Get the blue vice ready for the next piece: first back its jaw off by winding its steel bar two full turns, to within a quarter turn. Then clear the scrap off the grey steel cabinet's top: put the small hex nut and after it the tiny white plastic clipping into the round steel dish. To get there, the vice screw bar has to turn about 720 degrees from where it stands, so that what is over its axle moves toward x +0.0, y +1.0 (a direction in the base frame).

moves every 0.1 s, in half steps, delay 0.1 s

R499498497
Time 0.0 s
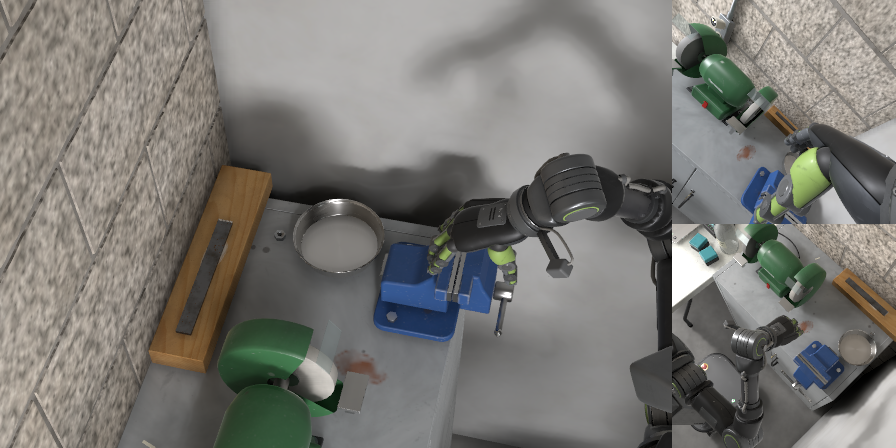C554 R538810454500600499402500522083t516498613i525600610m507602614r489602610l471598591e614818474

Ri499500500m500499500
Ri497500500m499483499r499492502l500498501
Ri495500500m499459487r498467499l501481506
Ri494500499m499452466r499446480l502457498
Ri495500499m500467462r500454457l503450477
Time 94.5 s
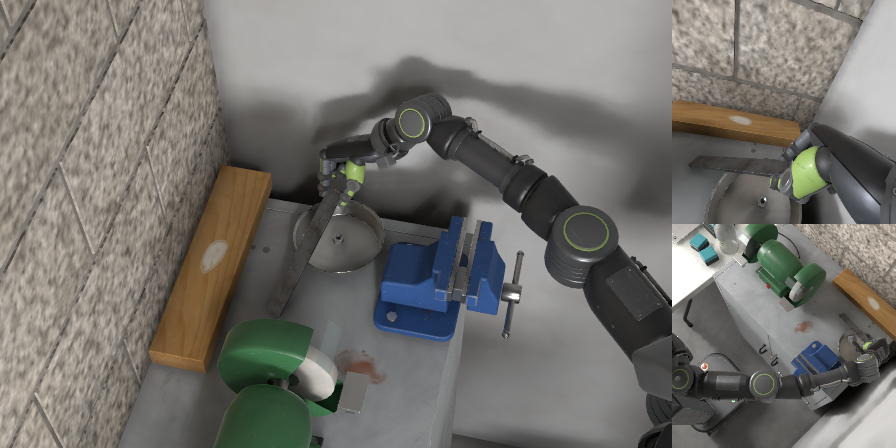C554 R489851518477590464418502558010t517532614i519567613m506551561r488547555l474545551e578817468

R482502466495500504500
R480502462e513512506
R481502460498502503500e518512510
R484500460496504502500e519506508
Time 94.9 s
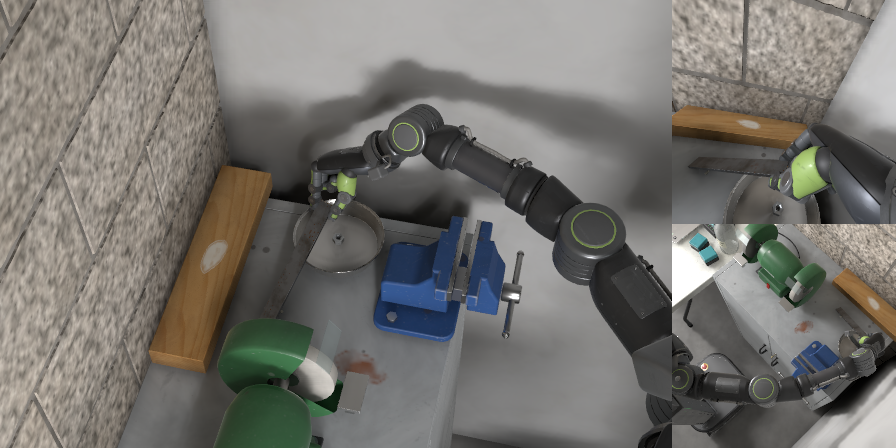C554 R485852511475589461418502558010t517532614i519567613m506551561r488547555l474545551e581818469

R487500459496506502500
R485498458496506502500
R485498458498506503500
R485498458498506503500
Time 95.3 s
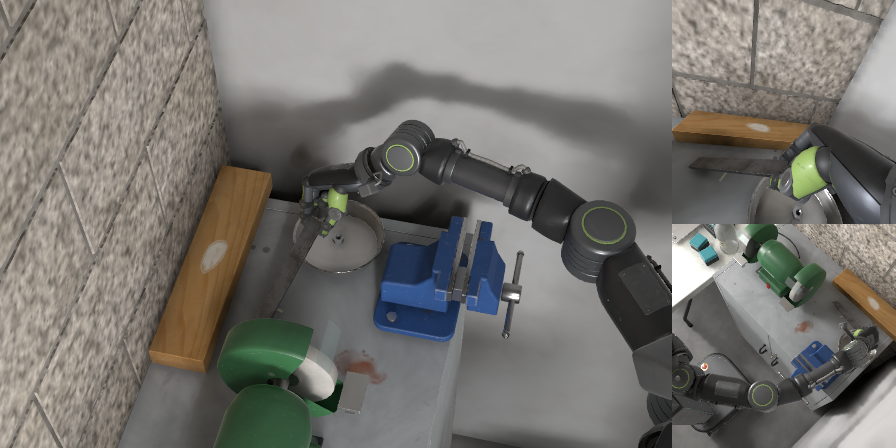C554 R482853504473588460421503561010t517532614i519567613m506551561r488547555l474545551e584818471

R487498459
R488498458499506502500
R488498458499508502500
R489496459499510502500
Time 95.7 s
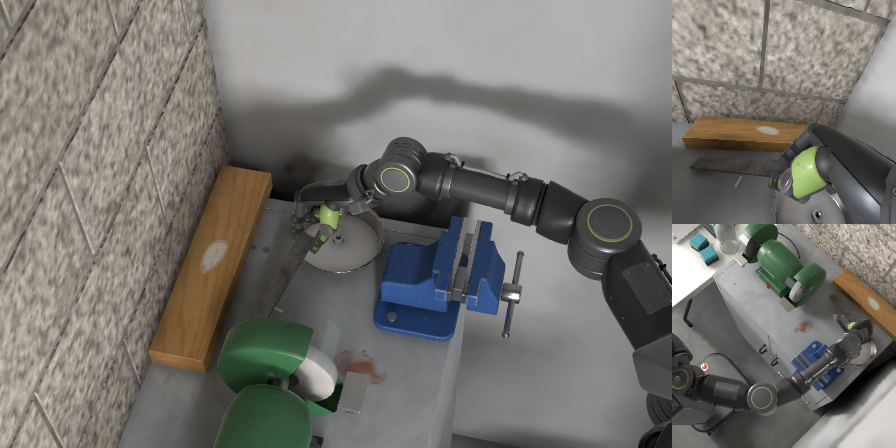C554 R479853497470587461423502564010t517532614i519567613m506551561r488547555l474545551e586817471

R492496463499508502500
R497496476499506502500
hold
R501498498
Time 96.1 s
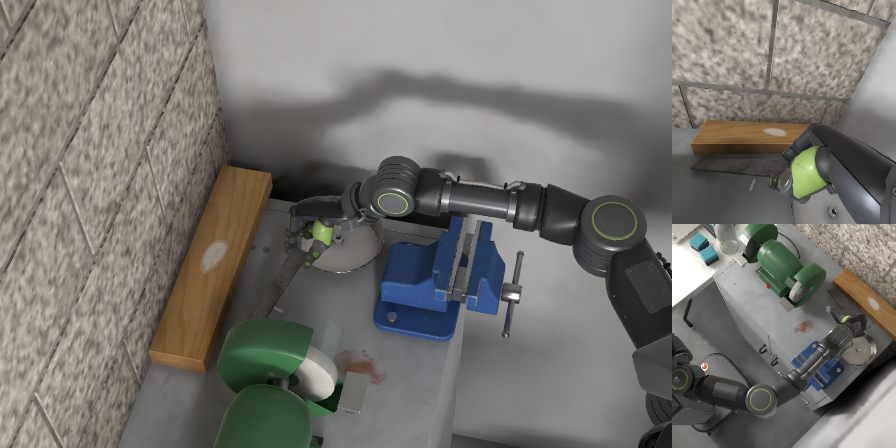C554 R477853491467586462426502568010t517532614i519567613m506551561r488547555l474545551e587817472

hold
hold
R496496485
R491496474499500502500
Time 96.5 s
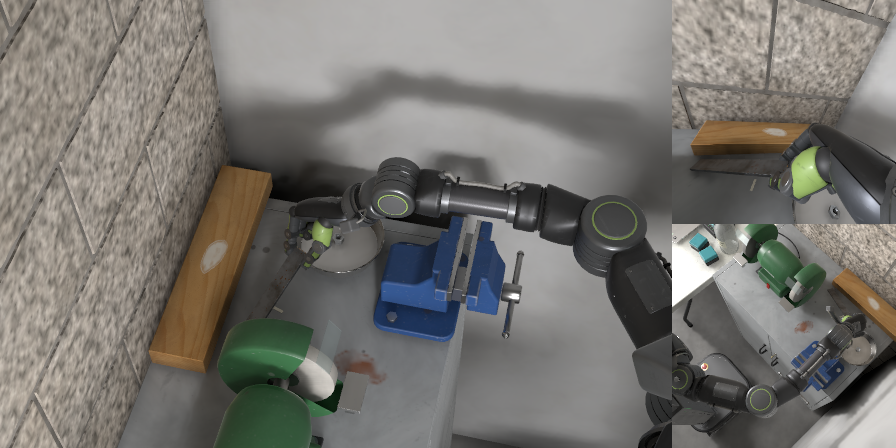C554 R477853491467586461426502568010t517532614i519567613m506551561r488547555l474545551e587817472

R483496464
R478498465
R475496466499500502500
R477496467
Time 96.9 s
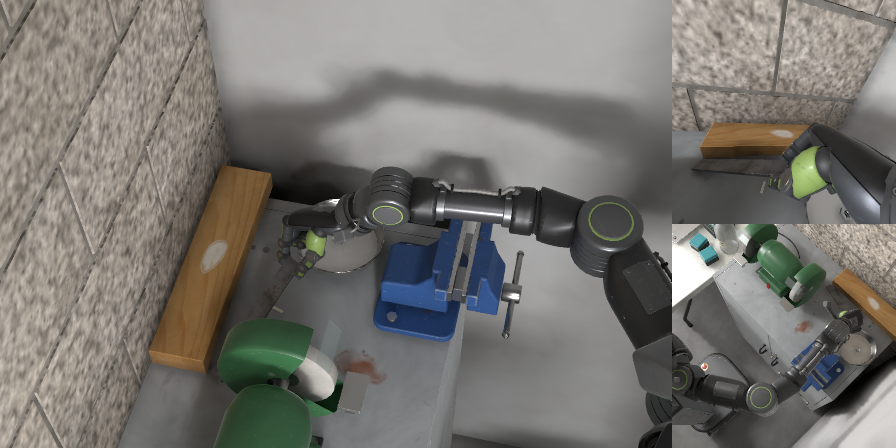C554 R473853486467586461426502568010t517532614i519567613m506551561r488547555l474545551e584816471

R478496468
R478496465499500502500
R475496466
R475496466499500502500
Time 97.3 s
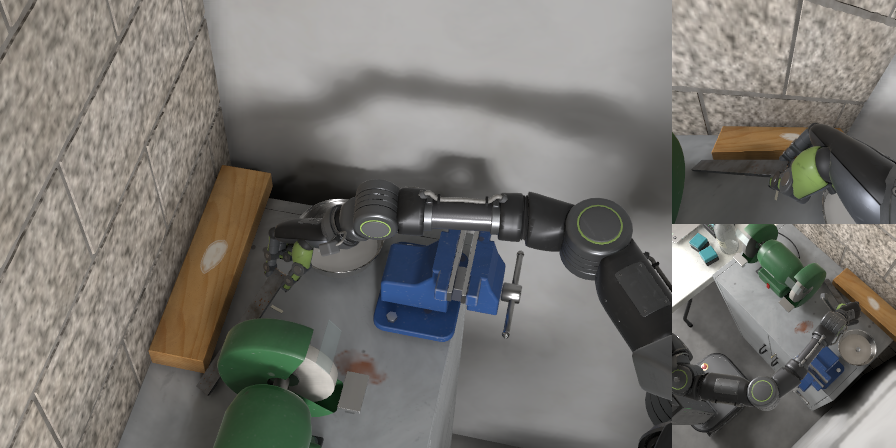C554 R468853480466585460427503568010t517532614i519567613m506551561r488547555l474545551e580815469

R477496467
R477498467499500502500
R475500469498500503500
R473504472495500504500
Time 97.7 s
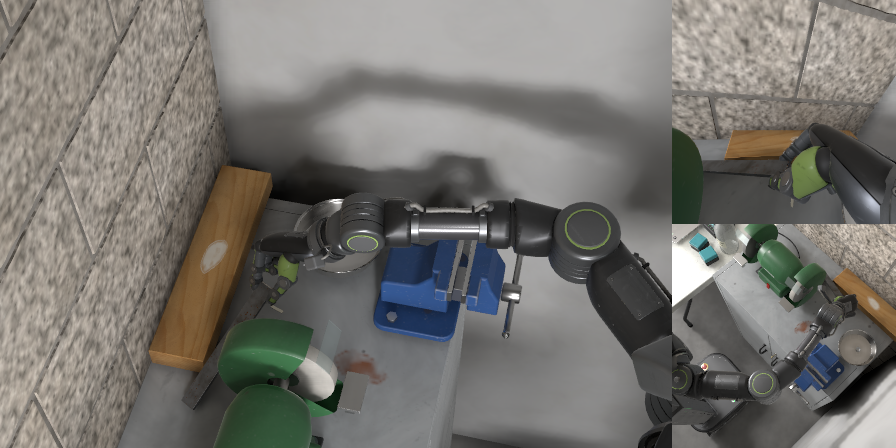C554 R463853474466585459426503568010t517532614i519567613m506551561r488547555l474545551e576814466

R470506477495502504500
R467508480494502505500
R467508480494502505500
R469508481493500507500
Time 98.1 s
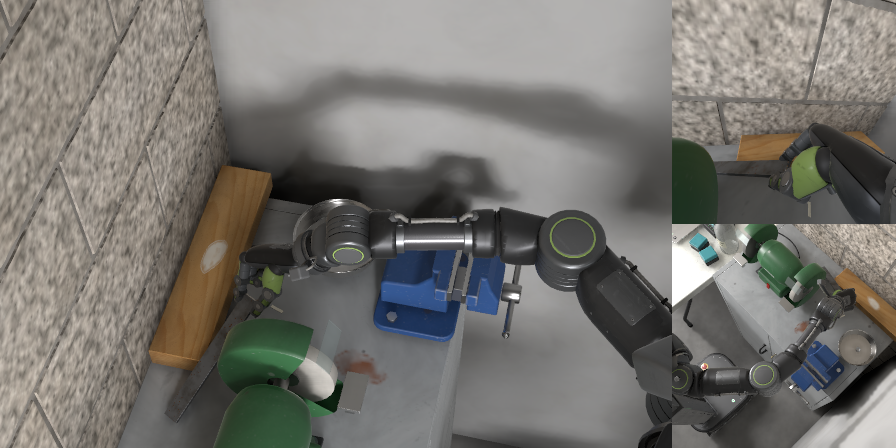C554 R457855470463582457427503568010t517532614i519567613m506551561r488547555l474545551e570816463

R471508482494500505500e472518481
R474508485495500507500e477520484
R483504489
hold
